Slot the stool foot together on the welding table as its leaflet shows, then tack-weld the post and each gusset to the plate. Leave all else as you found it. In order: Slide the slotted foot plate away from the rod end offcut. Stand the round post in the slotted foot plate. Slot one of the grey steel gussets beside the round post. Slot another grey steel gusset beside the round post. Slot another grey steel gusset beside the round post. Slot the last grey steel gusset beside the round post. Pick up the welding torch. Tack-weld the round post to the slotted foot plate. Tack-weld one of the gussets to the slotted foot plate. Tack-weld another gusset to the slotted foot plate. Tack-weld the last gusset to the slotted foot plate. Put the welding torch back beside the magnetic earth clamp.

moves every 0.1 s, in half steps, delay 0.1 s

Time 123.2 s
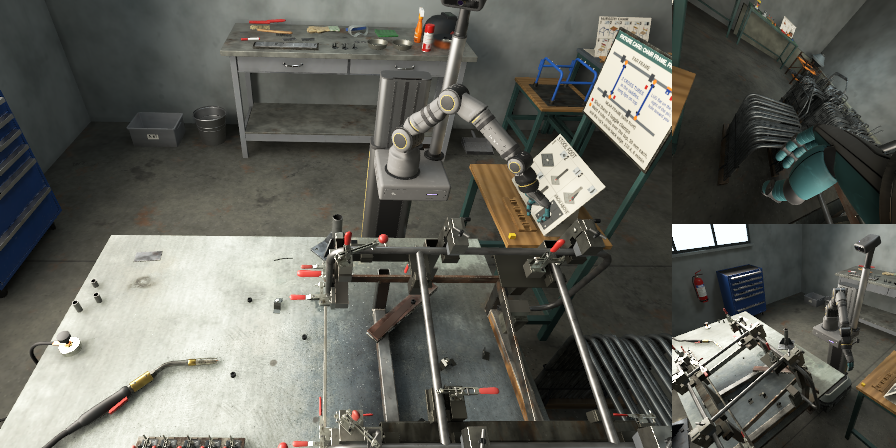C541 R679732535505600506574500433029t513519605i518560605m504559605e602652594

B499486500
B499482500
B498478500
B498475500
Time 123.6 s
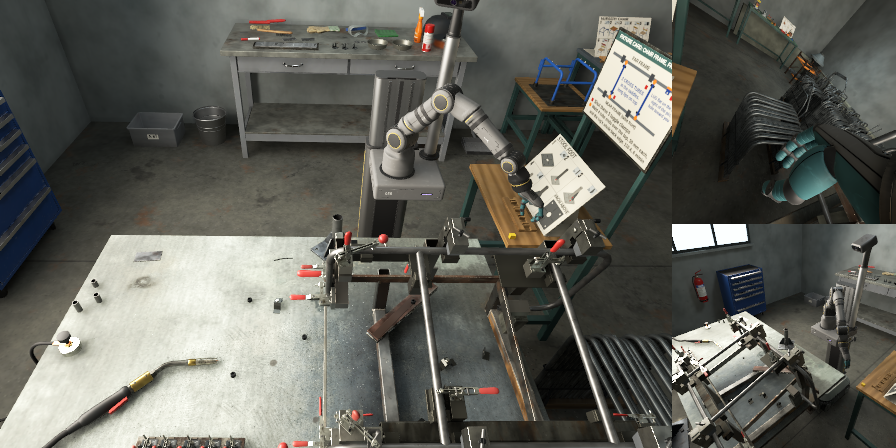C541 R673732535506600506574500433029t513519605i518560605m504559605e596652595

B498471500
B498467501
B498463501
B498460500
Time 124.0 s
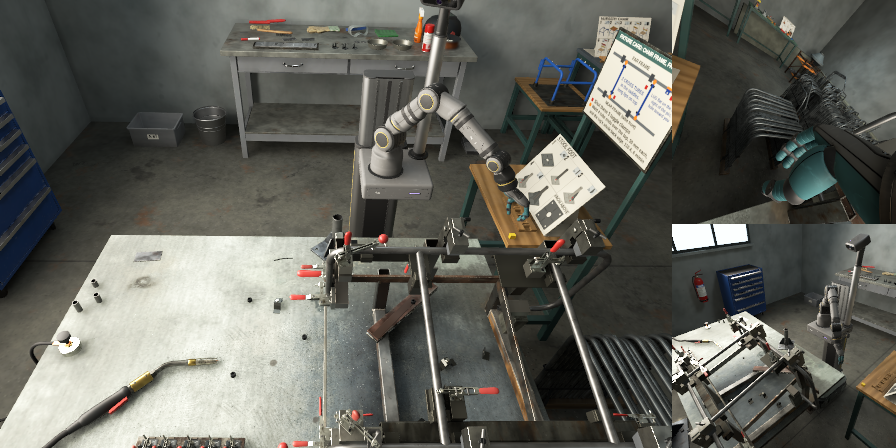C541 R660732536505600506574500433029t513519605i518560605m504559605e584652595

B497457500
B497454500
B497450500
B497447500
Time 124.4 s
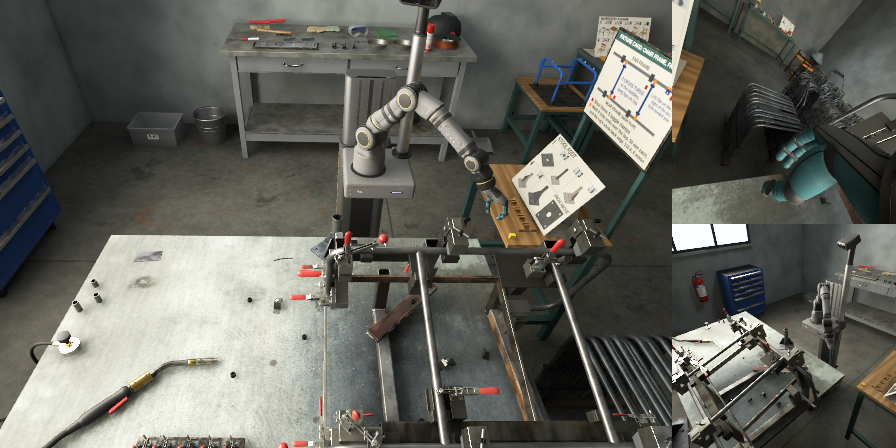C541 R641732537505600506574500433029t513519605i518560605m504559605e566652596

B496444500
B496442500
B496439500
B496437500
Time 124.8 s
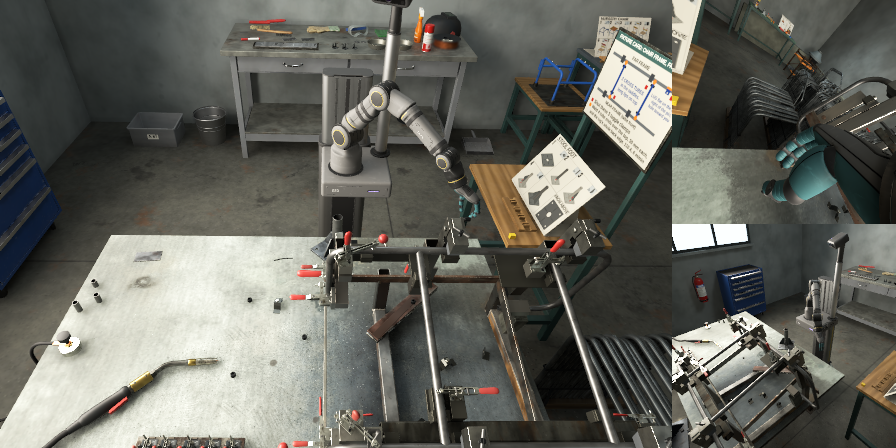C541 R617732538505600506574500433029t513519605i518560605m504559605e542652597

B496434500
B496432500
B496431500
B496429501
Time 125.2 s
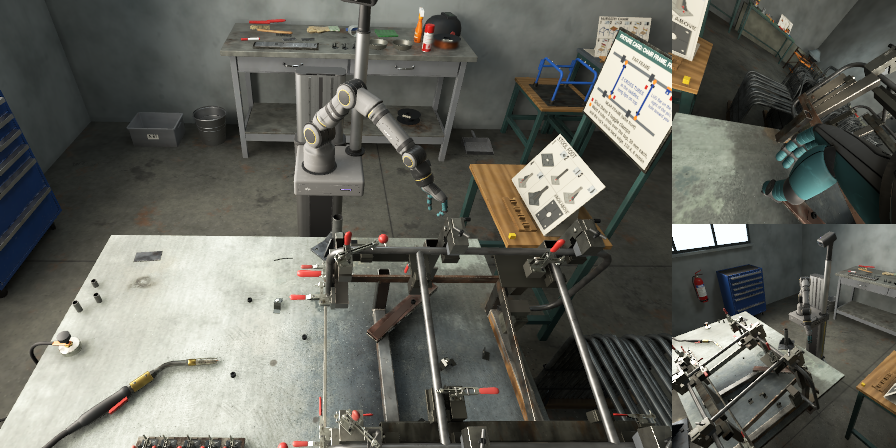C541 R584732539506600506574500433029t513519605i518560605m504559605e506652598

B496427501
B495426500
B495426500
B495425500
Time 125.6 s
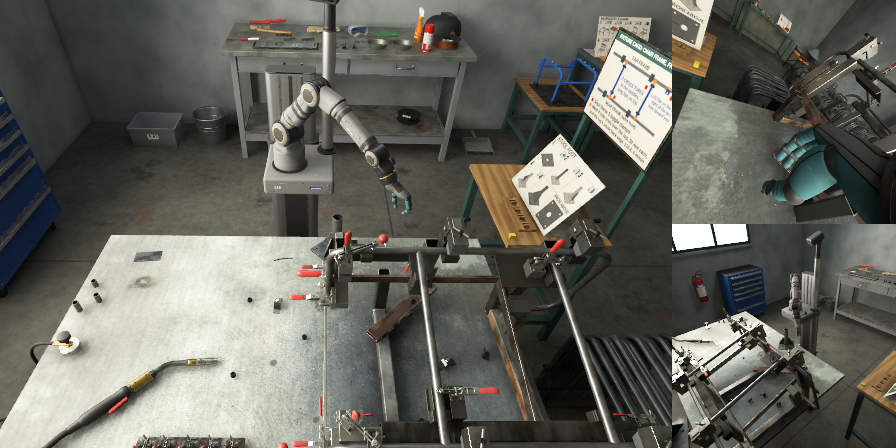C541 R556732540506600506574500433029t513519605i518560605m504559605e483652599

B495424500
B495423500
B495423500
B496423500
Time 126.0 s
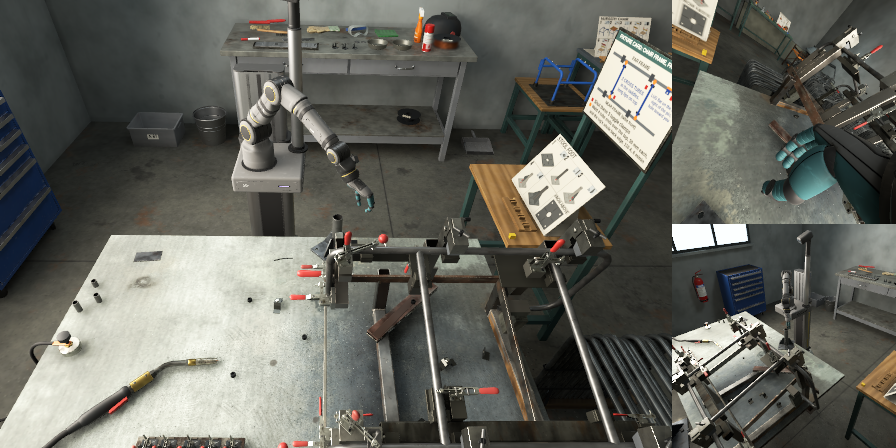C541 R524732542505600506574500433029t513519605i518560605m504559605e450652601

B496423500
B495423501
B495424501
R498498501 B495425500
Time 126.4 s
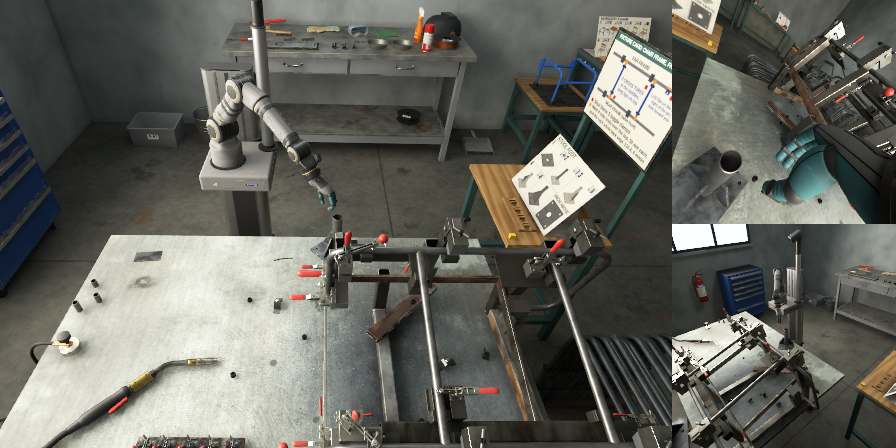C541 R491732543505600506574500433029t513519605i518560605m504559605e417652602

B495426500
B496428500
B496429500
B496431500
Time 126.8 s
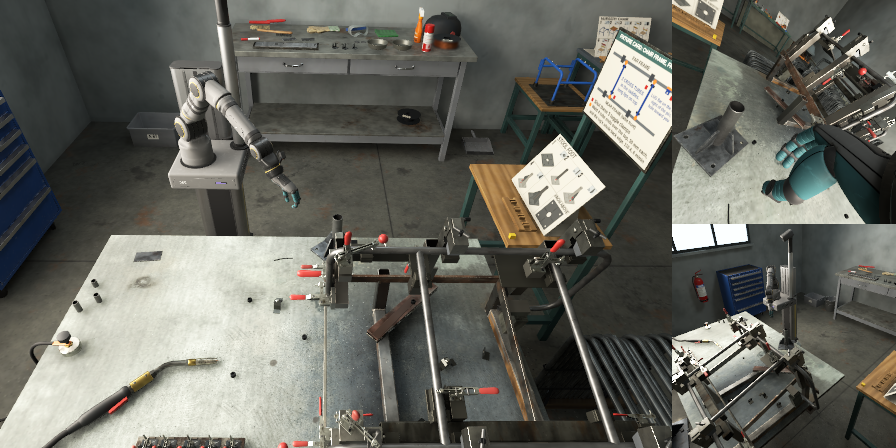C541 R459732544506600506574500433029t513519605i518560605m504559605e385652603

B495432500
B496434500
B496437500
B496439500
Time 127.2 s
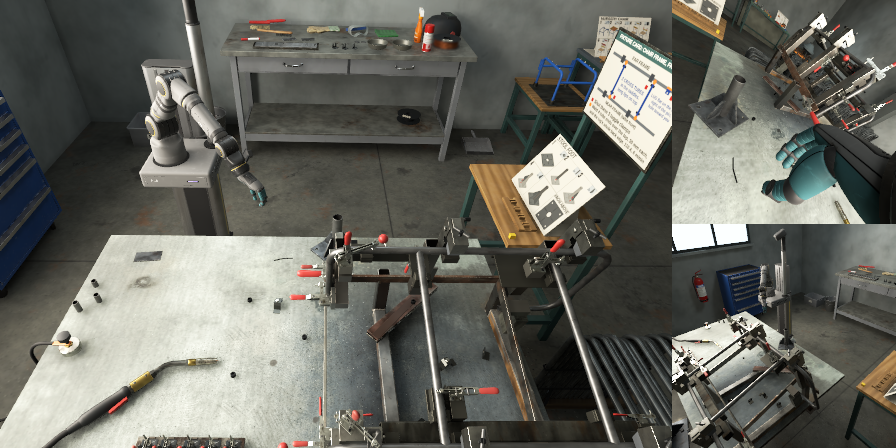C541 R430732546506600506574500433029t513519605i518560605m504559605e355652604

B496441500
B497444501
B497447501
B497450500
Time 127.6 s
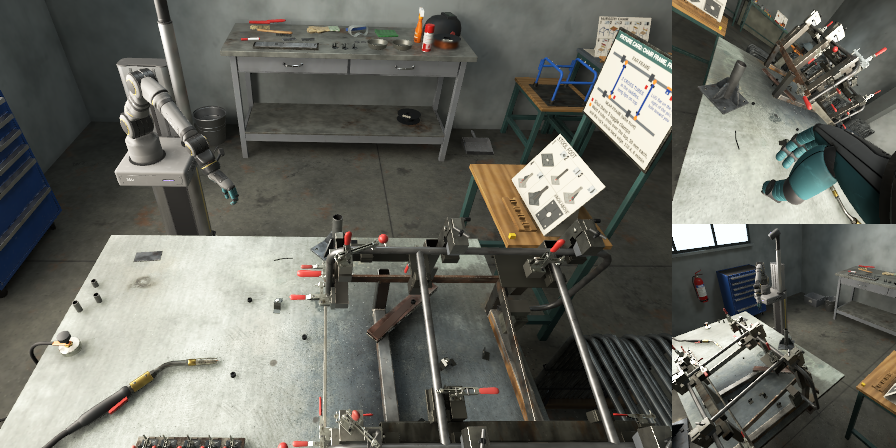C541 R405732547506600506575500433029t513519605i518560605m504559605e330652605

B497454500
B497457500
B497460500
B498463500
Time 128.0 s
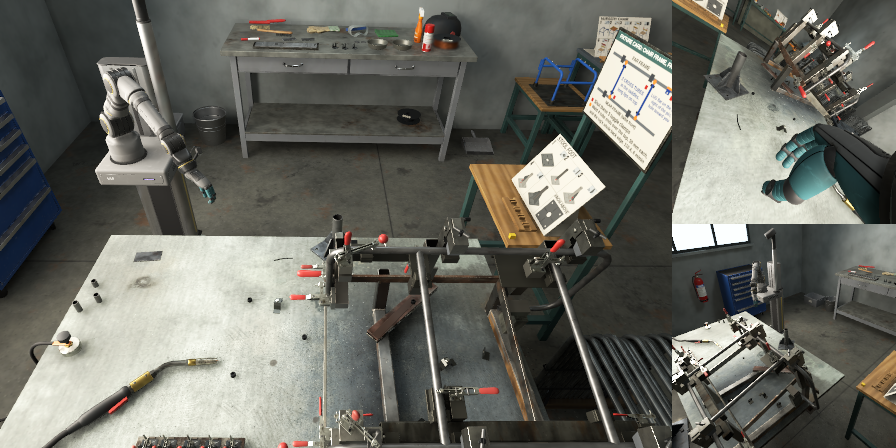C541 R386732547505600506574500433029t513519605i518560605m504559605e310652606

B498467500
B498471500
B498475500
B499478500
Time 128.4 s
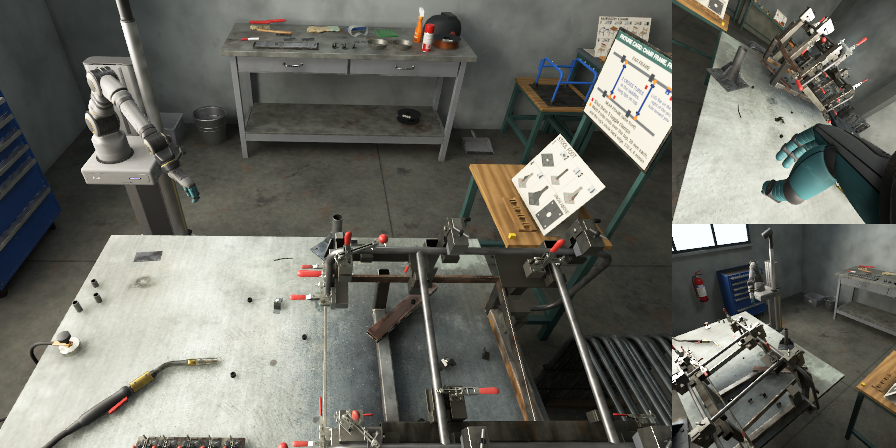C541 R371732548506600506575500433029t513519605i518560605m504559605e293652607

B499482500
B499486500
B499490500
B500494500
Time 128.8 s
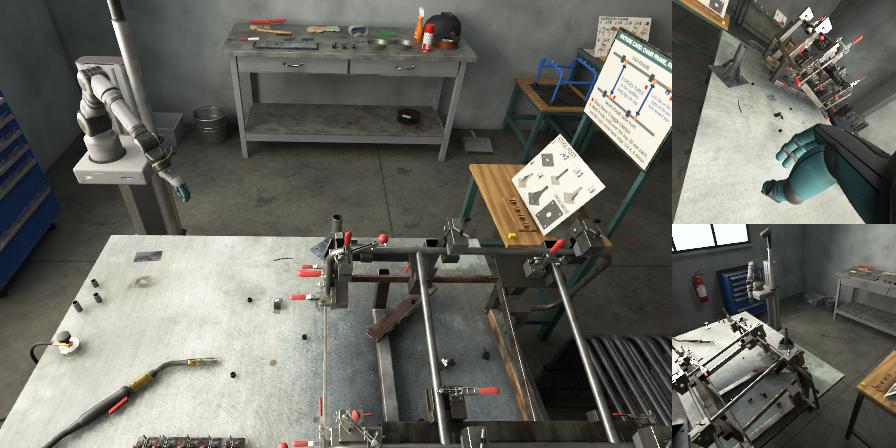C541 R365732548506600506575500433029t513519605i518560605m504559605e287652607

B501497500
B506495500
B513487500
B521478500
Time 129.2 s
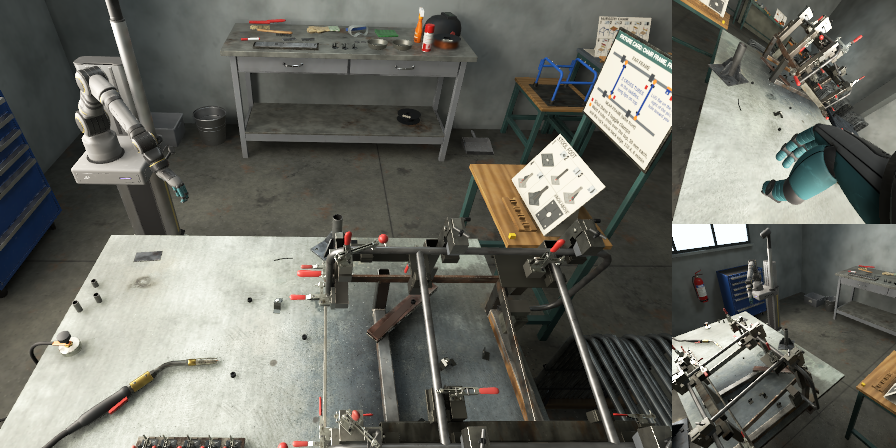C541 R362732546505600506575500433029t513519605i518560605m504559605e283652604

B529470500
B535464500
B540459499
B544456499
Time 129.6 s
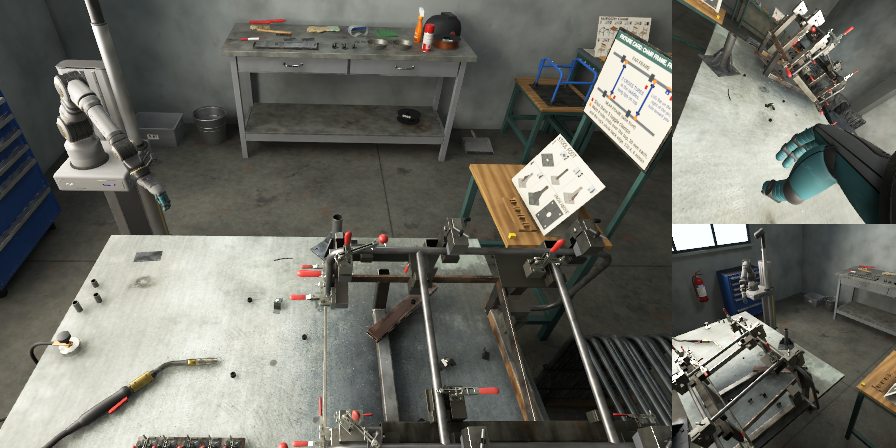C541 R349732533505600506574500433029t513519605i518560605m504559605e273652594

B546453500
B546453500
B545454499
B542457499
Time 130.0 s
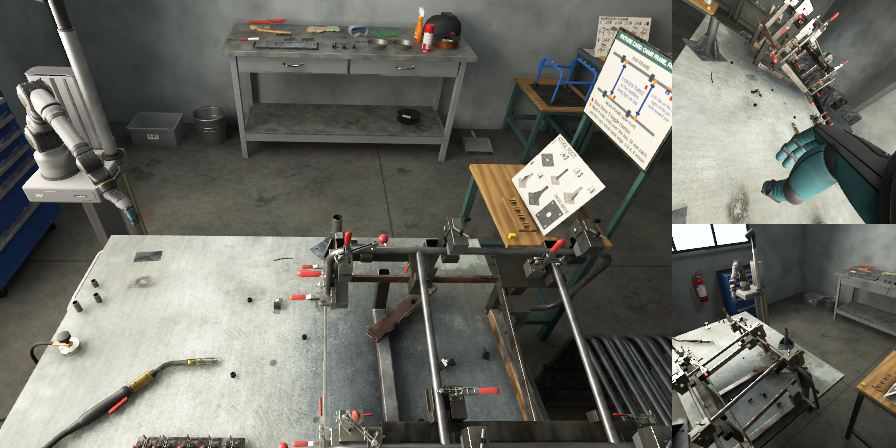C541 R327732510506600506574500433029t513519605i518560605m504559605e249652570

B538461500
B532467500
B525474500
B517483500
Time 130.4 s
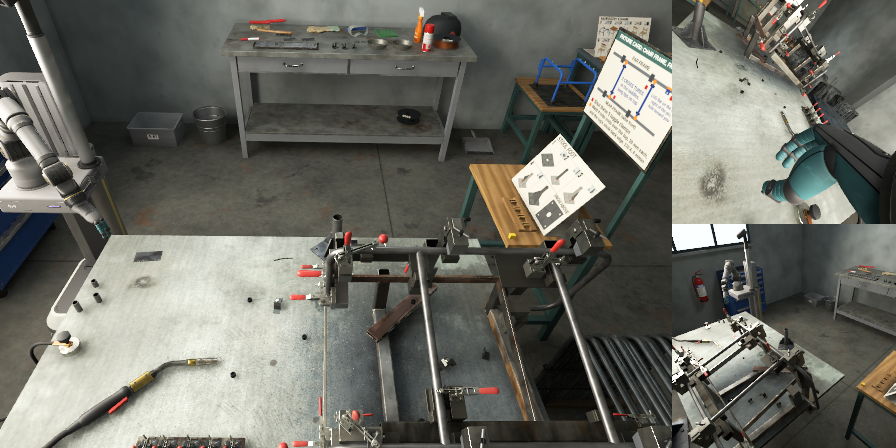C541 R314732497506600506574500433029t513519605i518560605m504559605e238652558

B509491500
B505498500
B509502500
B517504500
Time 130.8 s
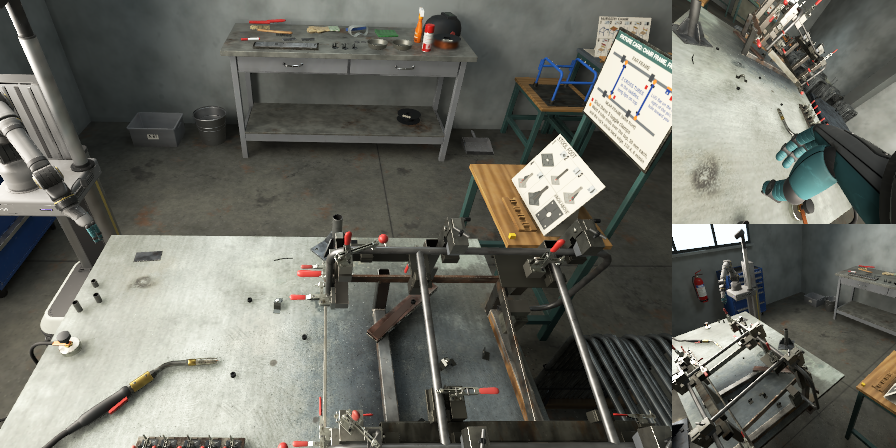C541 R311731493506600506574500433029t513519605i518560605m504559605e233652552

B527505500
B536506500
B543507500
B550508500
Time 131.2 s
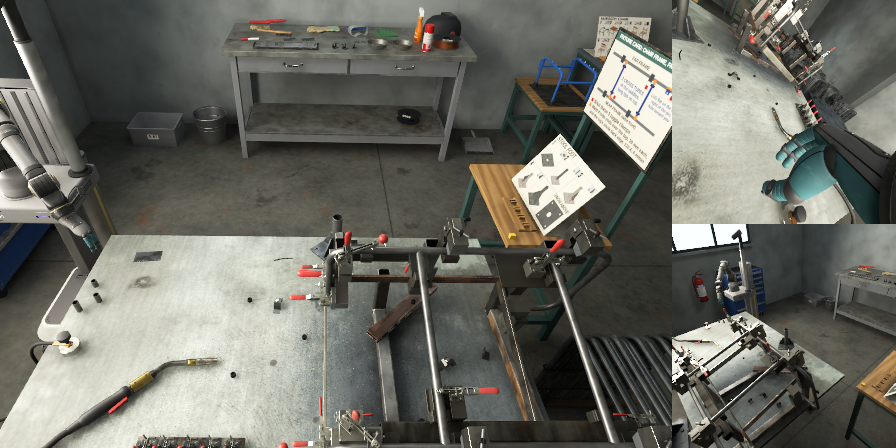C541 R313732480505600506574500433029t513519605i518560605m504559605e235652542

B556510500
B562511500
B565511499
B568511499
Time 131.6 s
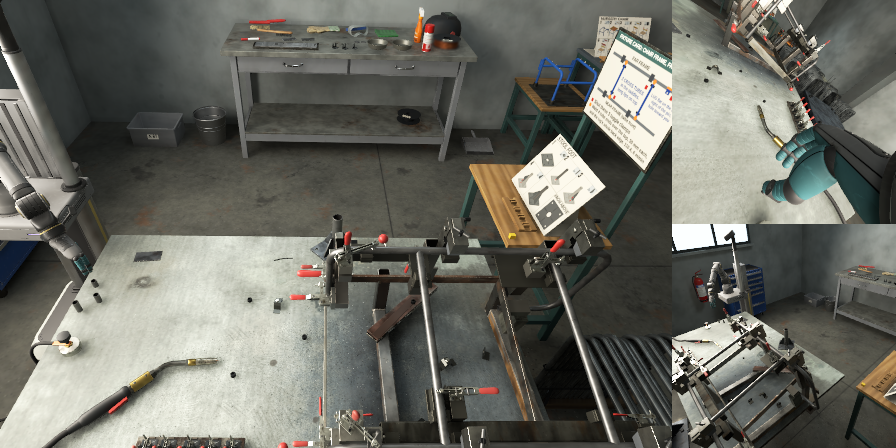C541 R318732456505600506574500433029t513519605i518560605m504559605e240652518

B569512500
B570512500
B568512500
B566511500
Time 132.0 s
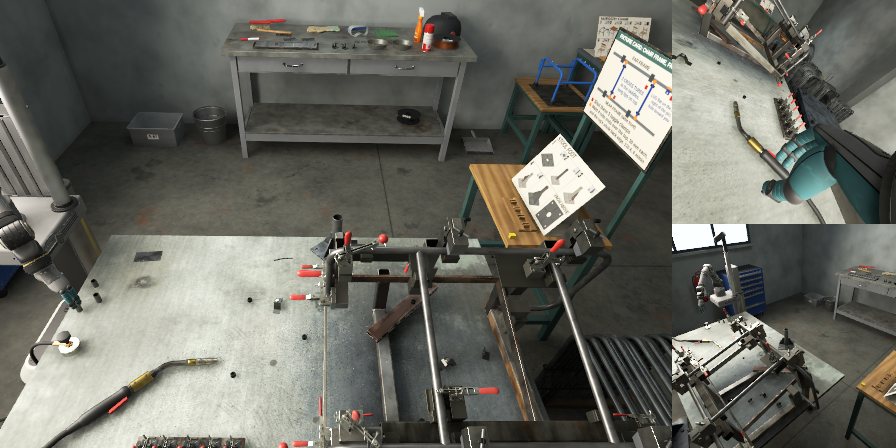C541 R324732426505600506574500433029t513519605i518560605m504559605e245652489

B562511500
B558510500
B552509500
B545507500
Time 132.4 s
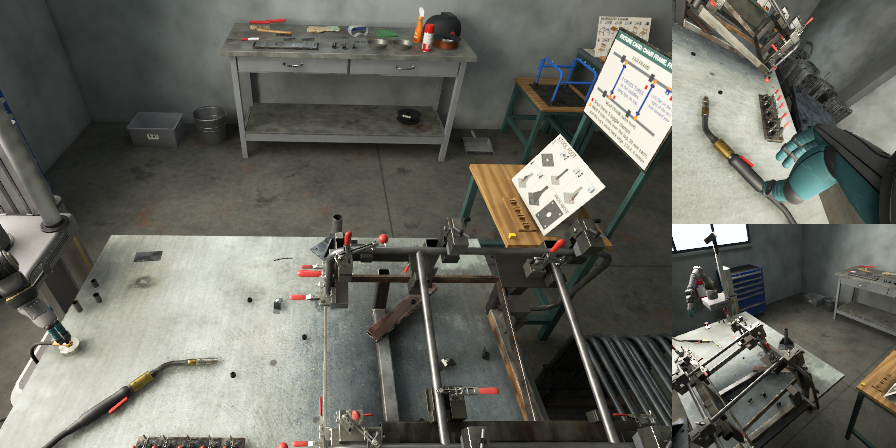C541 R329732400505600506574500433029t513519605i518560605m504559605e250652462

B538506500
B530505500
B520504500
B511502500
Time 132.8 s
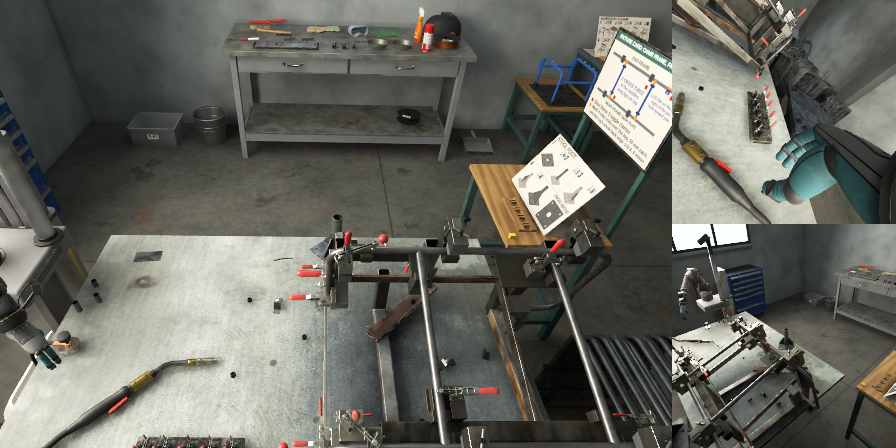C541 R332732384505600507574500433029t513519605i518560605m504559605e254652445

hold
hold
hold
hold
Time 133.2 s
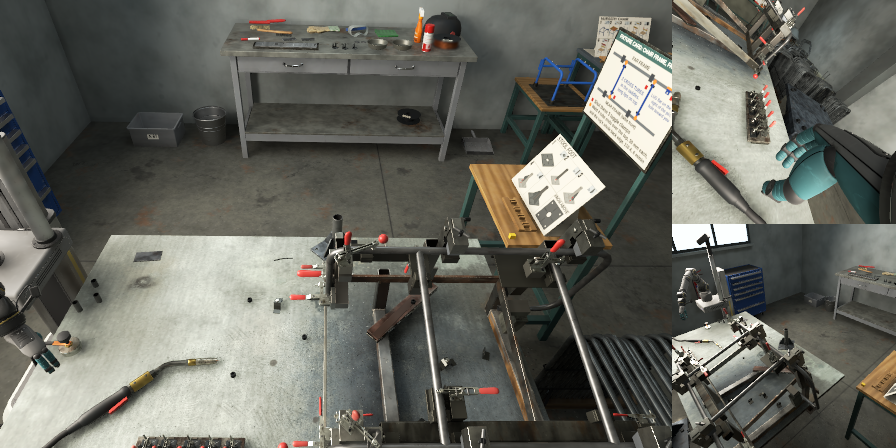C541 R332732383505600506574500433029t513519605i518560605m504559605e254652442

hold
hold
R502524499i500501500m500501500
R509554499t500494499i500507500m500507500
R516592496500502500500t500488499i500512500m500512500
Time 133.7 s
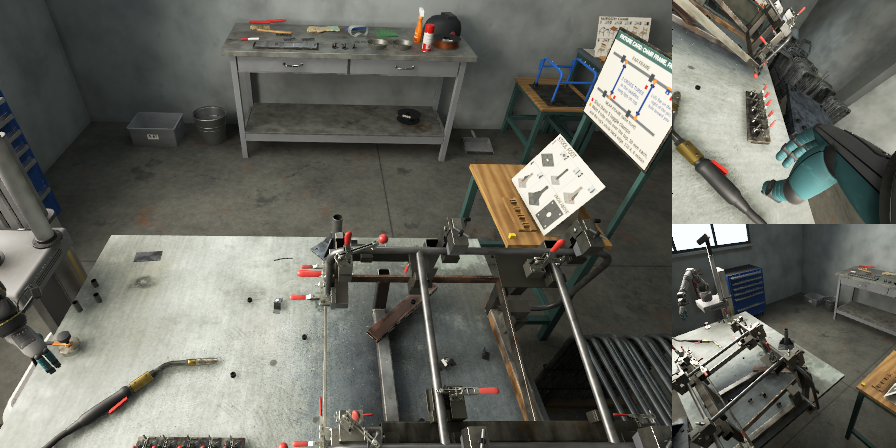C541 R332734383505600506574500433029t513518605i518560605m504560605e254652442

R520614496t500484500i500515500m500516500
R523630494500504500500
R524636497501504498500
R524638497
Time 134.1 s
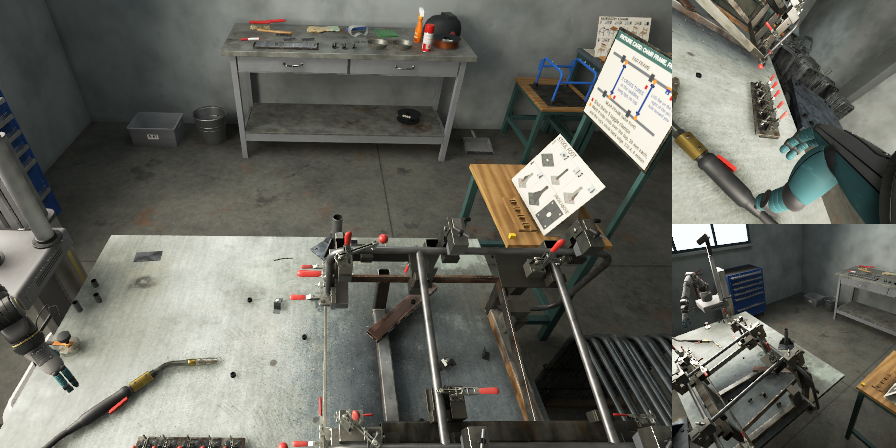C541 R337755382505600507573501432061t513503605i518575605m504576605e263663436

R522634496499504498500
R518614497
R513588498
R509556499
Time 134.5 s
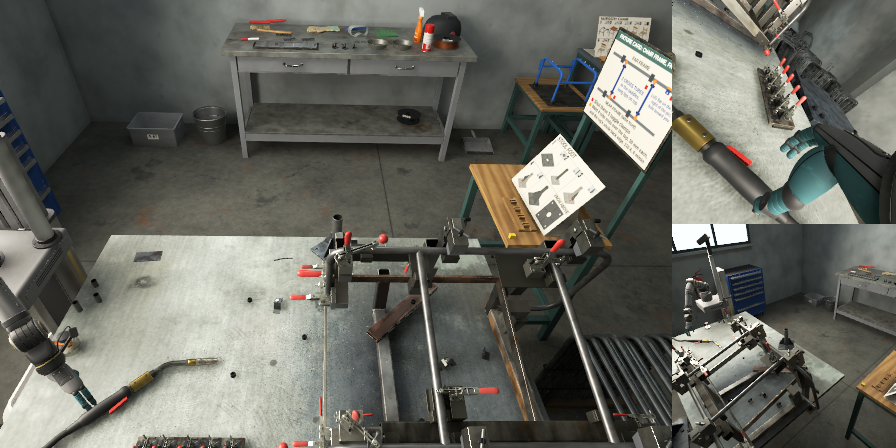C541 R340775382506600506572500431062t513502605i518576605m504577605e270676432

R505532497
R502516499
hold
hold
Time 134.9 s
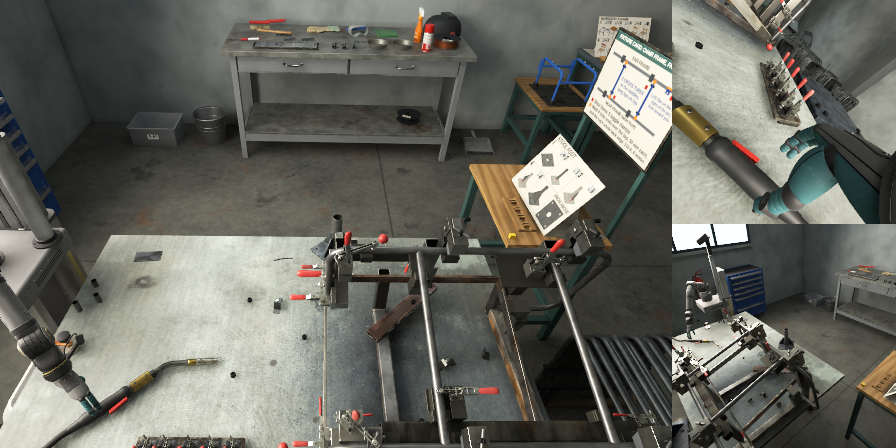C541 R341779382506600506572500430062t513502605i518576605m504577605e272679431

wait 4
R500498500
hold
hold
hold
R498512499
R500526500
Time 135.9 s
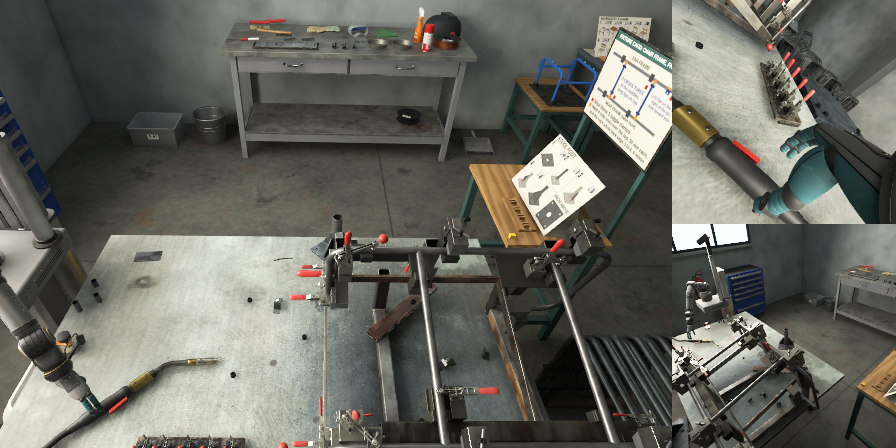C541 R341779382506600506572500430062t513502605i518576605m504577605e272680431

R500542500
R500552500
R499560502
R498560499
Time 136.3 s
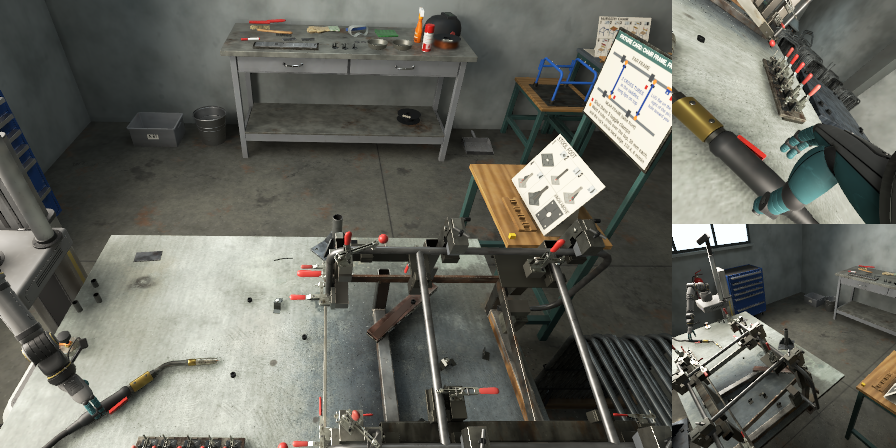C541 R341785382506600506572500430062t513502605i518576605m504577605e273684430

R498548499
R498532499500500500500
R498516499
hold
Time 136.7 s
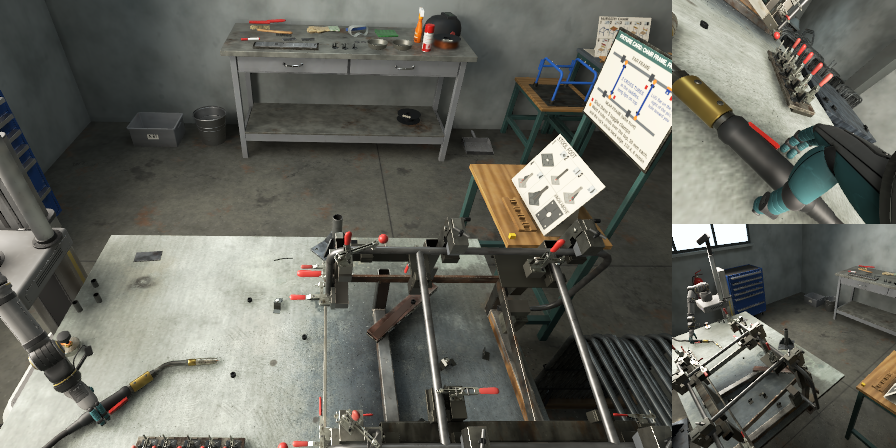C541 R342794382506600506572500430062t513502605i518576605m504577605e274690428

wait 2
Rt500501500i500497500m500497500
Rt500503500i500495500m500495500
hold
Rt500503500i500495500m500495500
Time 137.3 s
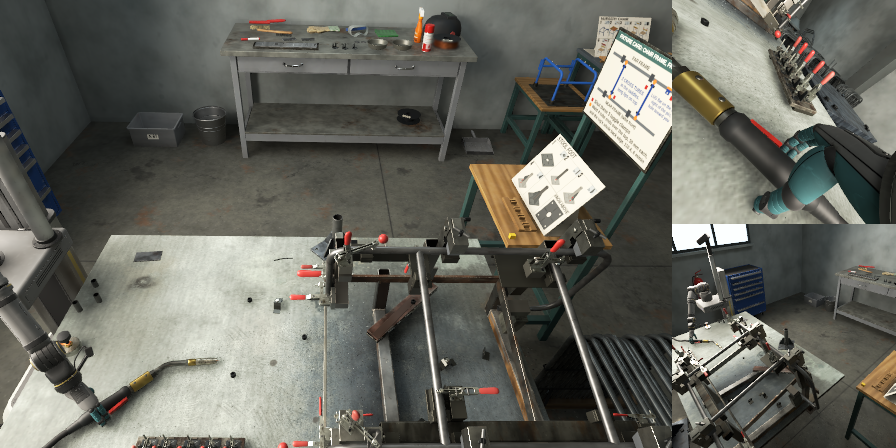C541 R341794382506600506572500430058t513503605i518573605m504574605e275691428

Rt500503500i500495500m500495500
Ri500495500m500495500
Rt499503500i500495500m500495500
Rt499503500i500495500m500495500
Ri500495500m500495500
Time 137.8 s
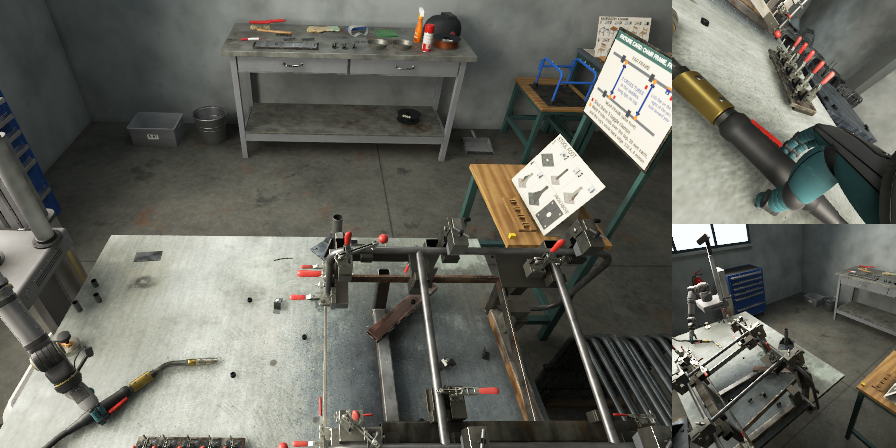C541 R341794382506600506572500430049t513506605i518566605m504568605e275691428

Rt500503500i500495500m500495500
Rt500503500i500495500m500495500
Rt500504500i500495500m500495500
Rt500504500i500495500m500495500
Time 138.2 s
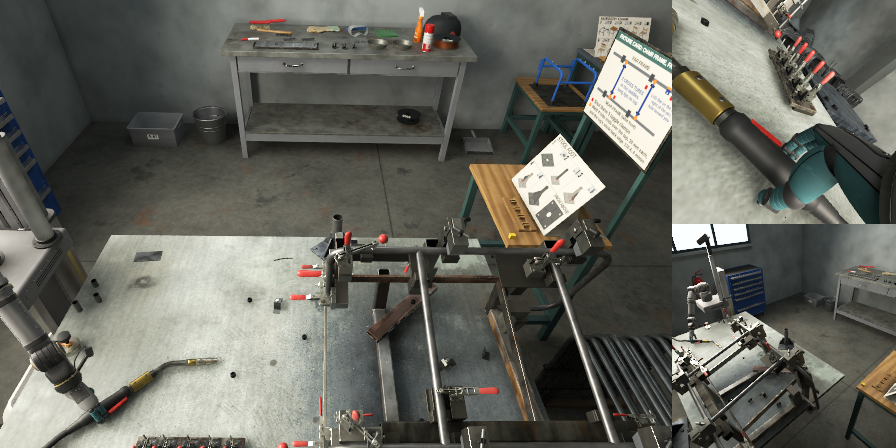C541 R341794382506600506572500430038t513510605i518560605m504562605e275691428

Rt500505500i500495500m500495500
Rt500505500i500499500m499495500
Rt500506500i500501500m499495500
Rt500506500m499500500
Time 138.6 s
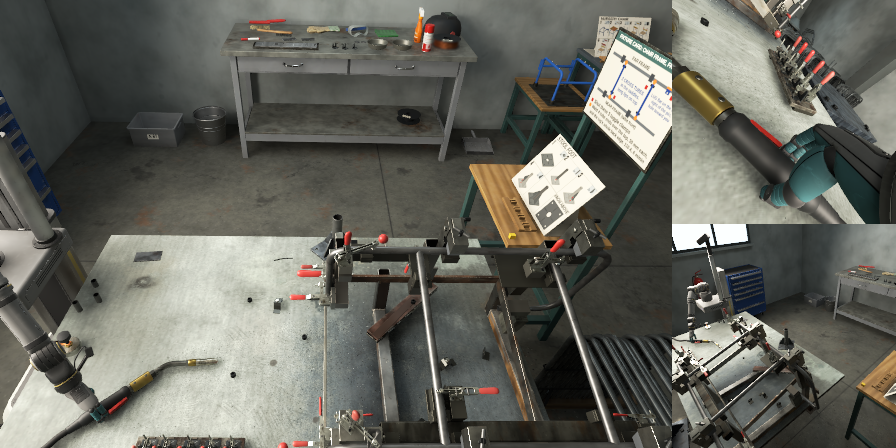C541 R342794382506600506572500430030t513514605i518557606m504557605e275691428

Rt500507500m500501500
Rt500507499i500494499m501497499
Rt502518495i499486496m501492498
Rt503528489i499479492m501487495
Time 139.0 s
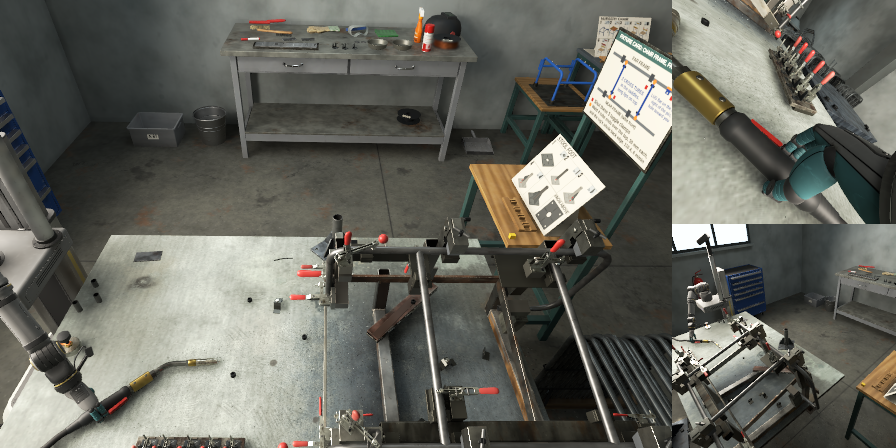C541 R341794382506600506572500430026t513519605i518558606m503557605e275691428

Rt503531487i499479492m500487495
Rt503530487i499479492m500487495
Rt503528489
hold
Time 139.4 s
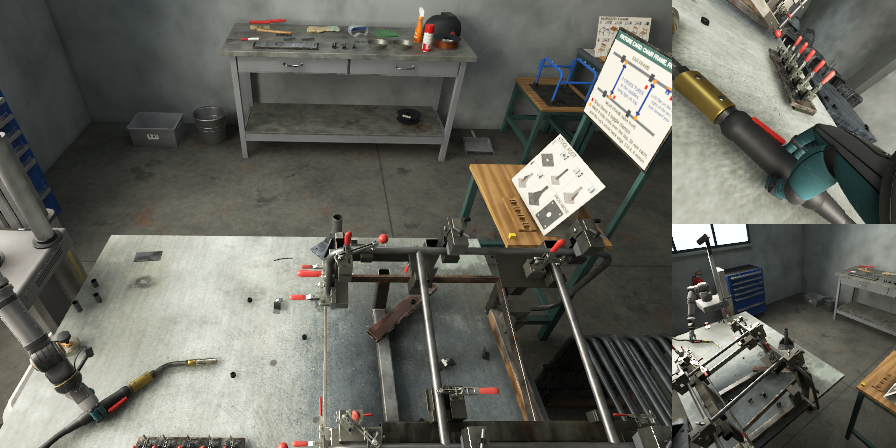C541 R341795382506600506572500430018t512523603i517554605m503553604e275691428

hold
hold
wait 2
R500494500
hold
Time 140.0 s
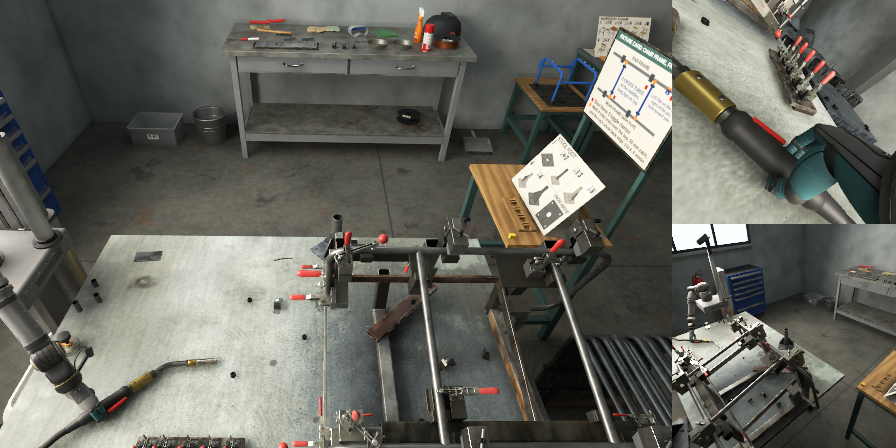C541 R341795382506600506572500431017t512523604i516553604m503552604e275691428

hold
Rt503526489i501480492m500491497
hold
hold
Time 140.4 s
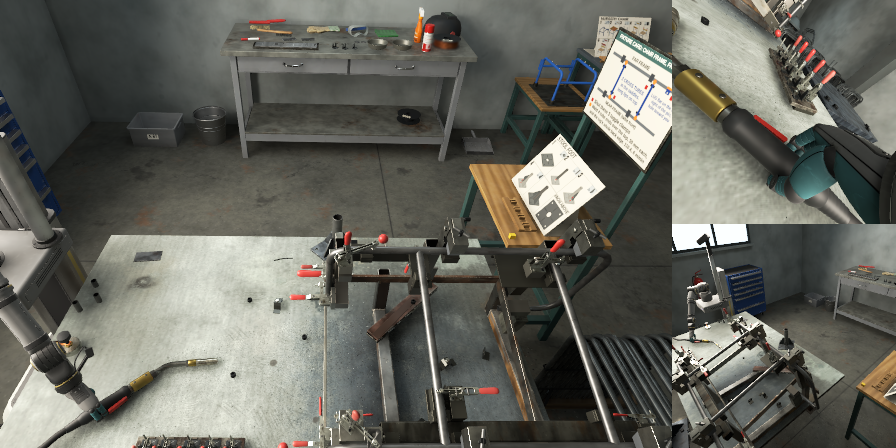C541 R341795382506600506572500430009t514527603i524551604m503546603e275692428

Rm501496499
hold
hold
R499486502506498495500
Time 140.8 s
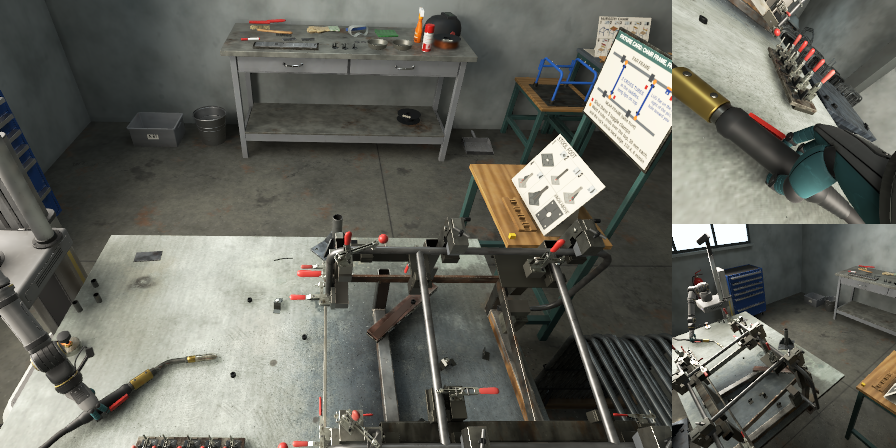C541 R341795382506600506571500430008t515527603i526550604m504545603e275692429

R503480503514498490500
R509470505522498484500t502525489i491481492m500497498
R517462507530498478500
R530456511533498475500i492479491
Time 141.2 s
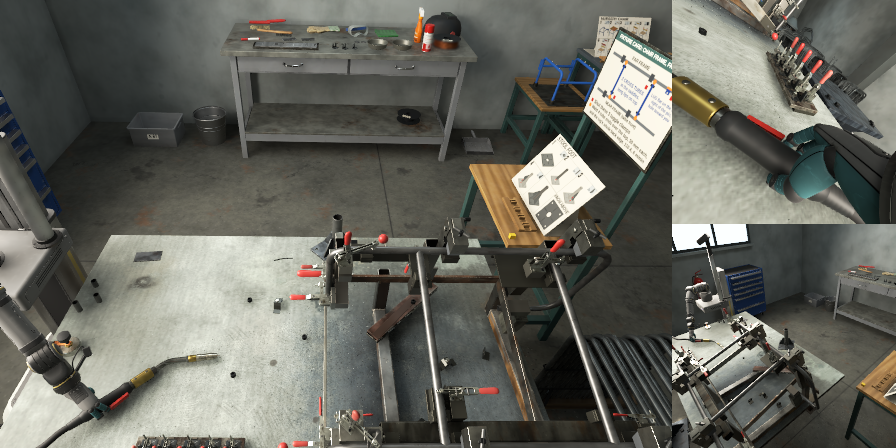C541 R343792383512598516571502430008t513528603i519552605m504545603e269691423

R542456513535498473500
R558454516537500474500
R574462518537500474500
R574472518532500478500
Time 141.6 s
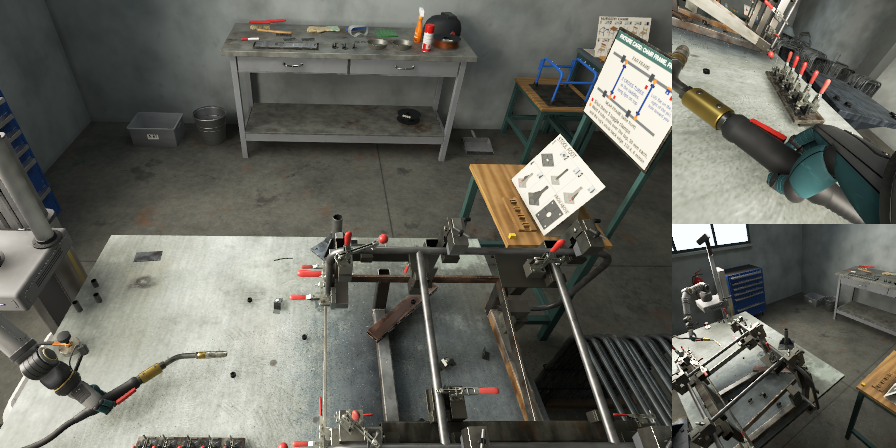C541 R352786386526590535571506430008t514528603i520552605m504544602e264697417

R564480517524498482500
R546486514517498486500i497479491m500501501
R528488511511498491500t502523490m500499499
R515492507i499477490
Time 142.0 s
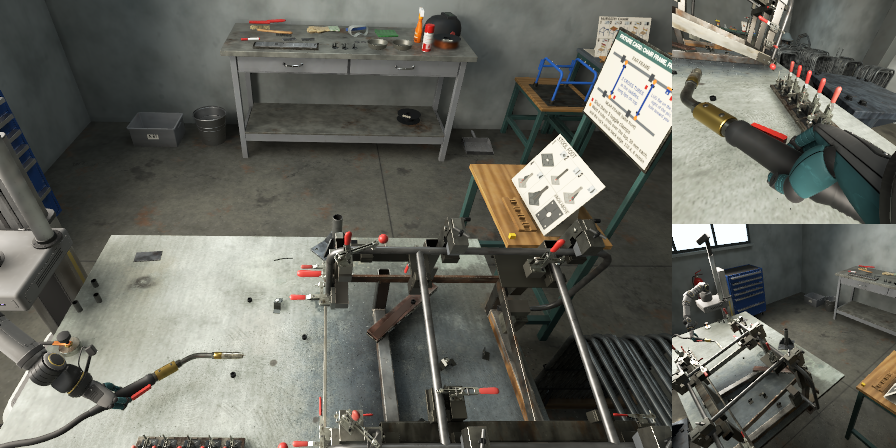C541 R361785389533583544572508431007t512529602i513553604m504544602e266705418

R506492506i504479492m500497498
hold
Ri503477491
hold
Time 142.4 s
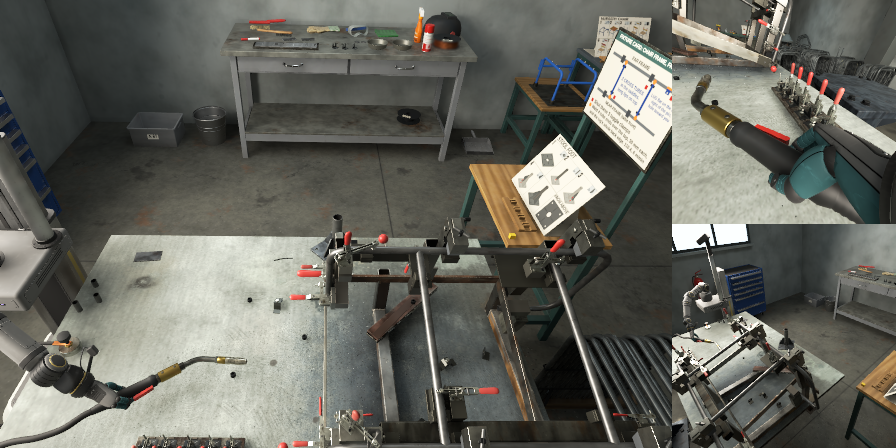C541 R362784389534583545572509431006t513529602i514553605m504543602e266706418

Rt503522491i503477490
hold
hold
B496499500
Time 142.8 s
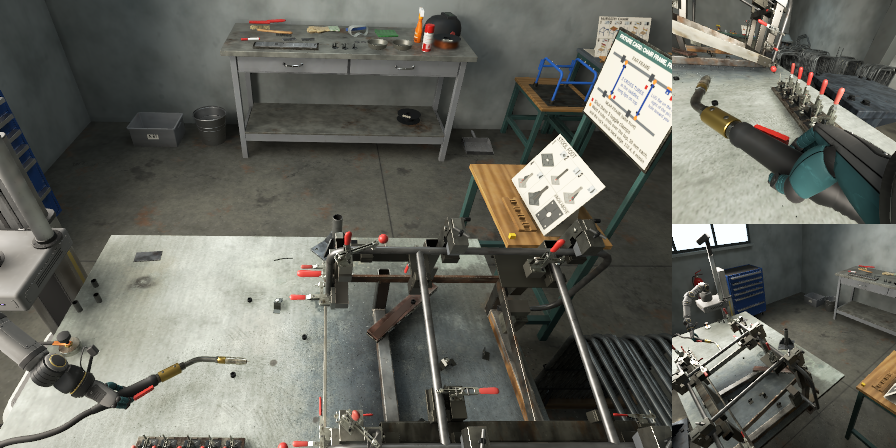C541 R362784389534582545572509431005t513529602i514552604m504542601e266706418

B488498500
Rt502521491 B479497500
B470496500
B462494500
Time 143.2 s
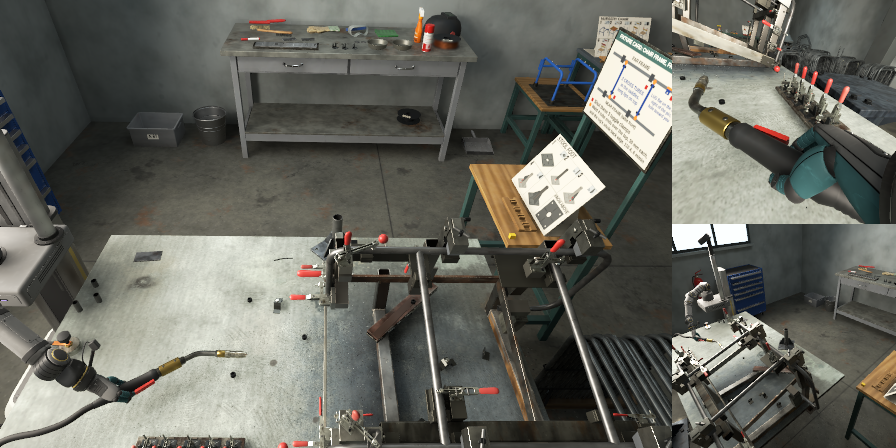C541 R361784395534582546572509431005t512529602i514552604m504542601e265706423

B455493500
B449492500
B443492500
B438491500
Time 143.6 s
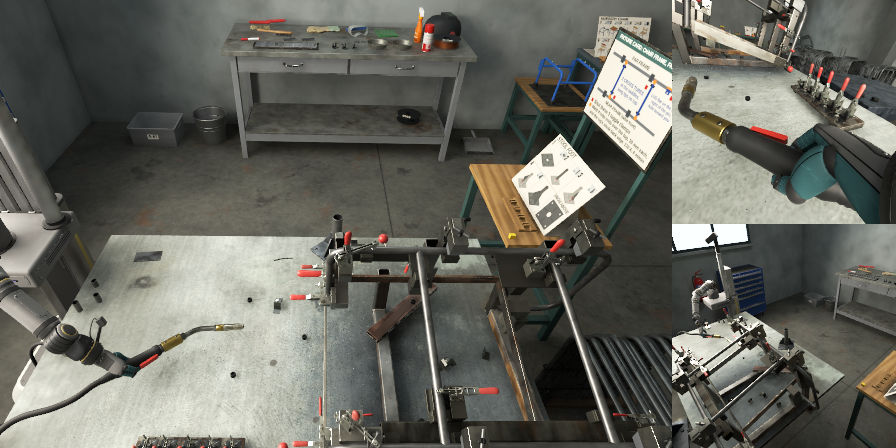C541 R357784418534582546572509431003t509531601i514551604m504542601e261706447

Rt506519493m500498499 B434490500
B432489500
B430489500
B430489500
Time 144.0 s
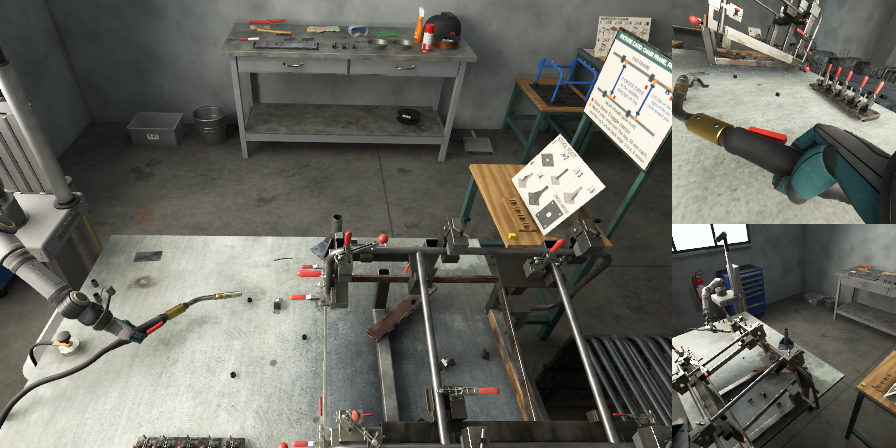C541 R352784443534582546572509431003t508531601i514551604m504541601e257707469

B430490499
Rt509519493m500498498 B432490499
B436490500
B440491500
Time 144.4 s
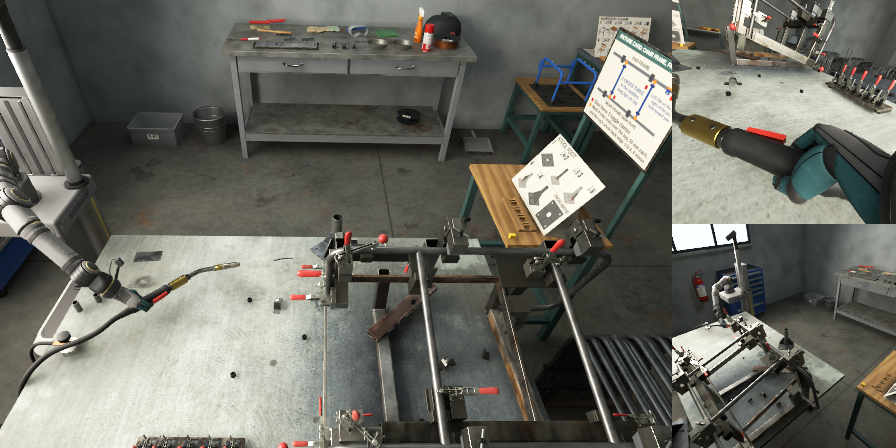C541 R347784473534582545572508431002t508531601i514550604m504541600e252707498

Rt507521491i503483493m500501501 B445492500
B450492501
B457493501
B465495500
